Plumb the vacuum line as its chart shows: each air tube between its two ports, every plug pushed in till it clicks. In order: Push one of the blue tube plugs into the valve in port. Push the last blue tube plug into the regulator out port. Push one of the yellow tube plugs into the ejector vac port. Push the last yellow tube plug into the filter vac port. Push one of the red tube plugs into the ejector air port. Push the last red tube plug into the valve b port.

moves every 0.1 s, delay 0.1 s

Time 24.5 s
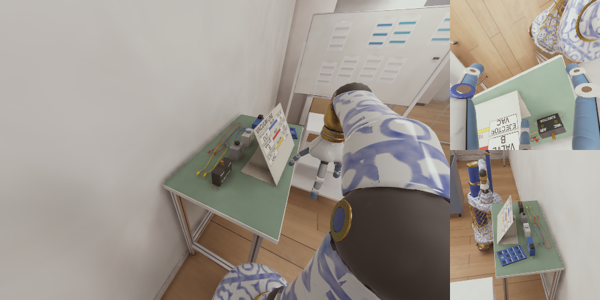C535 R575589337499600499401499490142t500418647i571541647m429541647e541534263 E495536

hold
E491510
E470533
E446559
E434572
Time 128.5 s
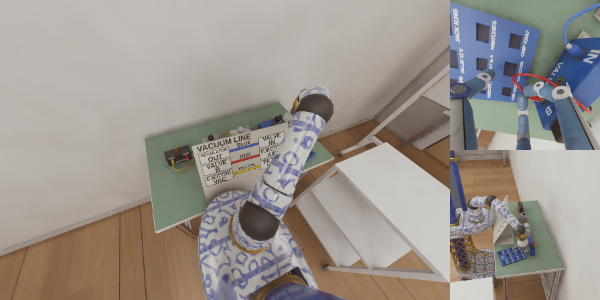C554 R591665405488599506468490594037t500437647i508501638m492500638e565567332 E478554

R503503506
R501505506
R500504506502499501500
R498501505503498501500
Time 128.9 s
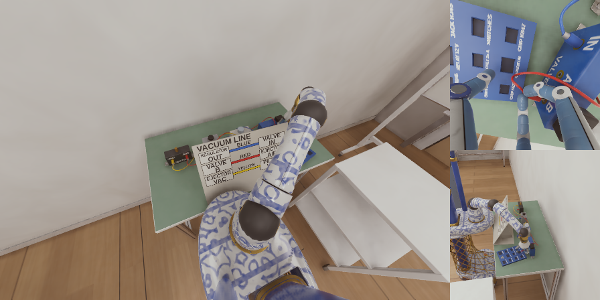C554 R592667407485599503470493595037t500437647i508501638m492500638e567576336 E478554

R498499505506496502500
R496499507509495503500
R496500508509494504500
R495500510508494504500
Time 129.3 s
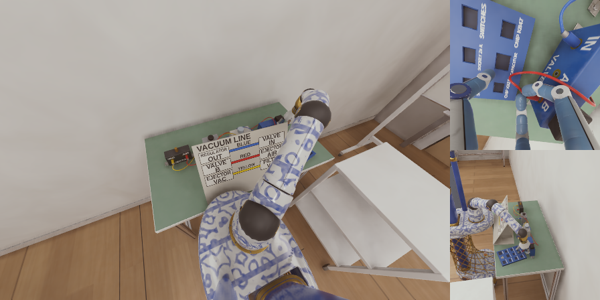C554 R591667410480597512464481591038t500437647i508497636m491496636e570575335 E478554

R494500511506496502500
R494500510503499501500i492505498
R495500509i492507499m508507498
hold
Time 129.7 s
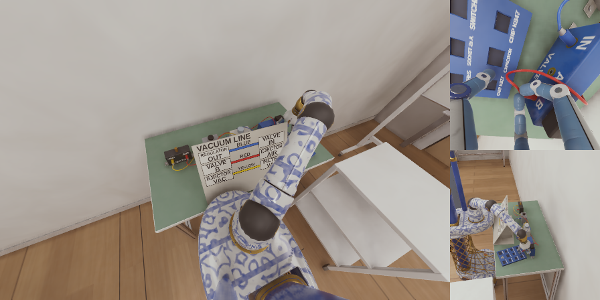C554 R590667412478596516462476589040t500437647i509494635m491493635e571575334 E478554

R498500502500500500500m508508499
R500499497499501499500i492508499
R501499494497502499500
R502499493497502498500
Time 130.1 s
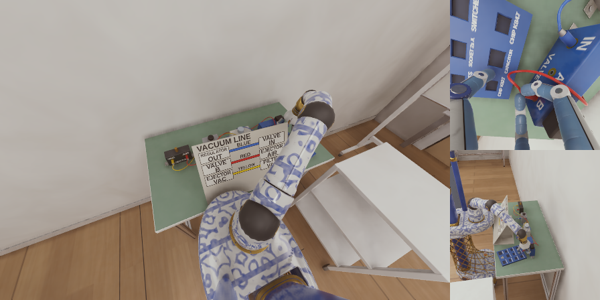C554 R590667411479597515463478590038t500436647i508498637m491497637e571575334 E478554

R502500495498501499500
hold
R500500499499500500500
R500499500
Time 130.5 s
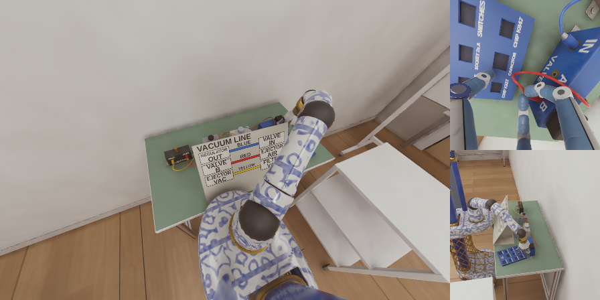C554 R591667409480597513464480591038t500436647i508503638m491502638e570574333 E478554

hold
hold
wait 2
Rt500498502i509505500m491505500
Rt500487499i508505499m492505499
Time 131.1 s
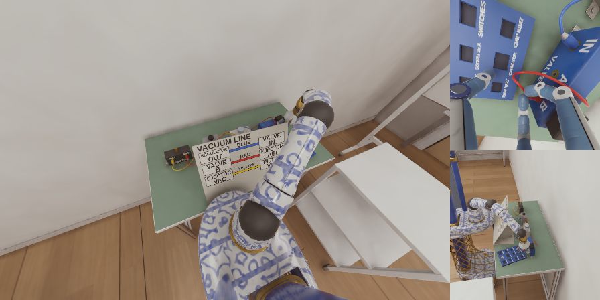C554 R591667409480597512464481591038t500436647i509503638m491502638e570574334 E478554

Rt500477493i508504498m492504498
Rt500473490i510506504m490506504
Rt500477490i502502505m499502505
Rt500486493i496499503m504500503
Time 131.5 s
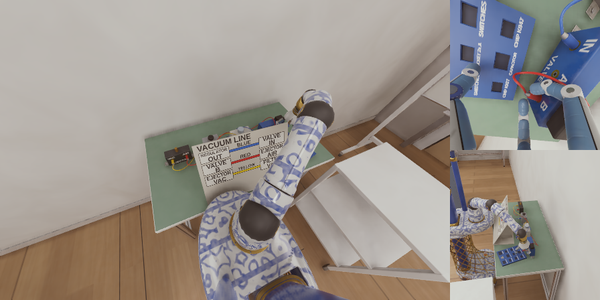C554 R591667409480597512464481591074t500408639i520510640m480509640e570574334 E478554

Rt500489494i494498502m506499502
Rt500492496i496499503m503500503
Rt500494497
Rt500494497i502501504m499501504
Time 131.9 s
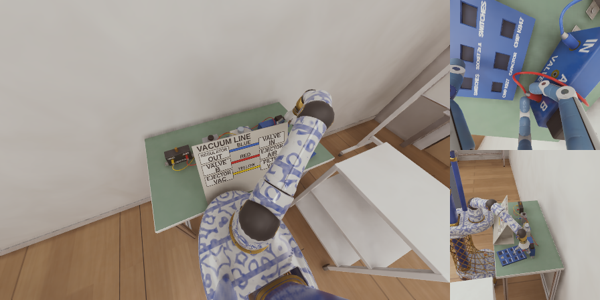C554 R591667409480597512464481591076t500396633i515508644m485509644e570574334 E478554

Rt500493496m499501503
Rt500493495m499501502
R500498499t500492493
R502488497t500493493
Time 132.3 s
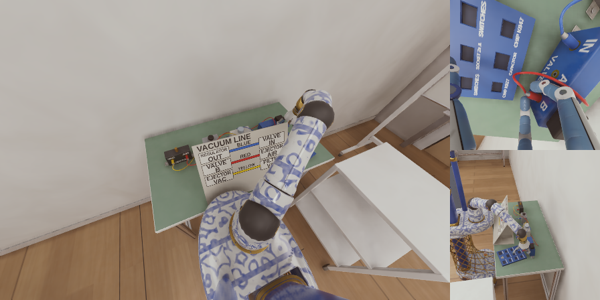C554 R591667409480597512464481591083t500389628i517509646m484510647e570574334 E478554

R503475494500500499500
R504460491498499496500t500498498
R504450492496498493500
R497448502492499488500
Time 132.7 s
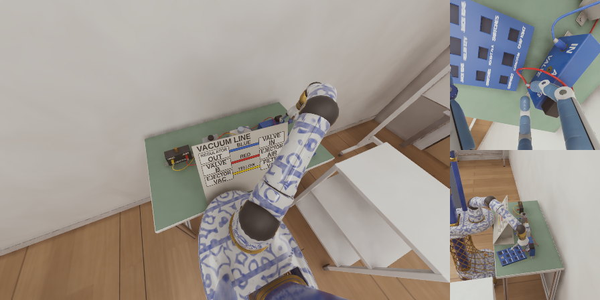C554 R592654407483598511462484591087t500383622i517509646m484510647e568568331 E478554

R491455512490501484500t500501501
R491471512493501488500
R497490505
R501499500499500499500t500500499
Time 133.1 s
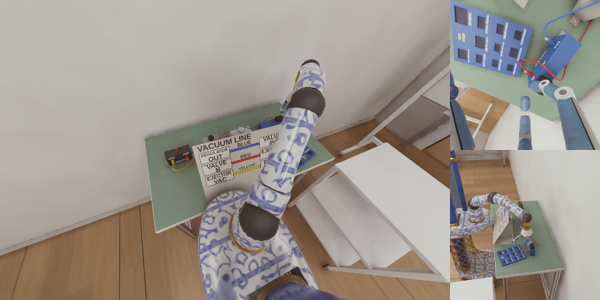C554 R591639409500600501461499592087t500384623i517509646m484510647e559564334 E478554

Rt500499499
R499497499t500512510i514509500m485508500
R497484491t500541522i526515500m474515500
R494470482t500558522i529517500m471517500
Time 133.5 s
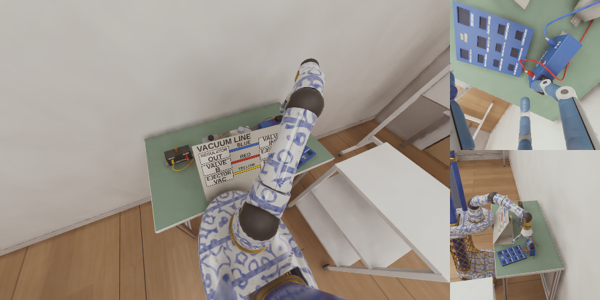C554 R591638409500600500461500592091t500390629i522513647m478513647e558565334 E478554

R491460476t500539513i526515500m474515500
R491457475t500514502i520512500m479512500
R493463479t500493499i518510499m482510499
R494472484t500485499i517510499m483509499
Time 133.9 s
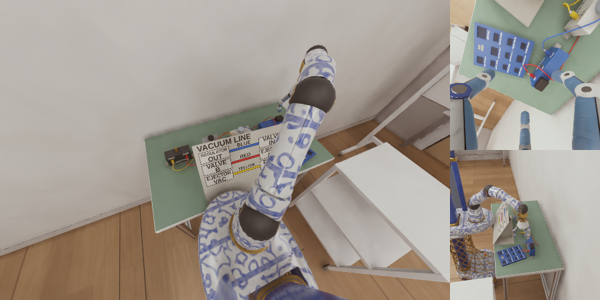C554 R587621400501600501461499592108t500435647i553531647m447531648e554552325 E478554

R495481489t500486500i516509499m485509499
R497488493
R499494497t500494500i505503500
Rt500497500
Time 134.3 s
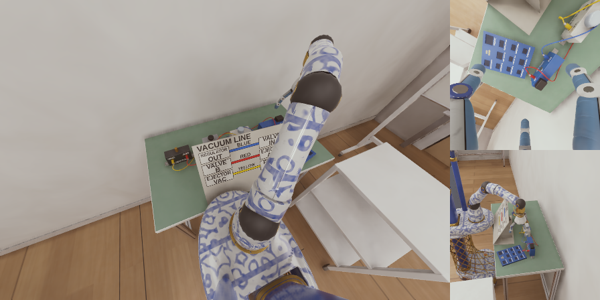C554 R586614396500600501461500592142t500420647i571541646m430541646e552547320 E478554

Rt500499500
hold
hold
hold
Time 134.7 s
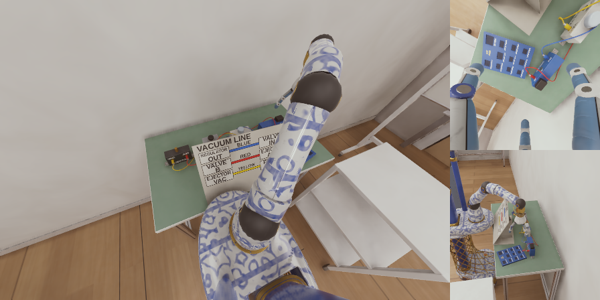C554 R586614395500600500461500592142t500418647i571541647m429541646e552547320 E478554

hold
hold
hold
hold
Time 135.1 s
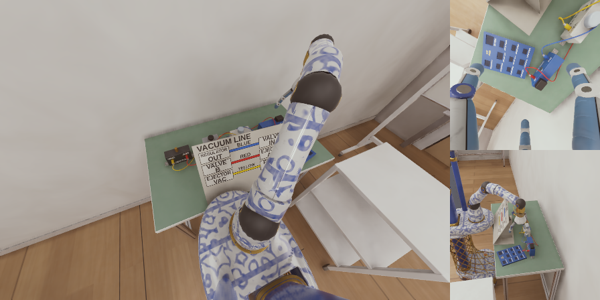C554 R586614395500600500461500592142t500418647i571541647m429541646e552547320 E478554

done
